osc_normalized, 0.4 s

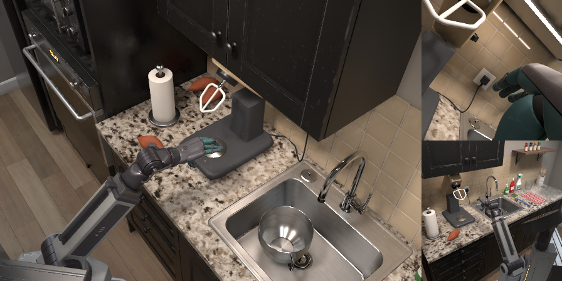R 390 -454 1131, 36 -48 -80, 48 -64 60, 93, tips 15 -10 122, 21 104 119, 4 105 123, -13 106 120, -28 102 98. Camera -648 -612 2321, 68 9 -73, 14 -99 0

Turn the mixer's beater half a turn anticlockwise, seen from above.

done
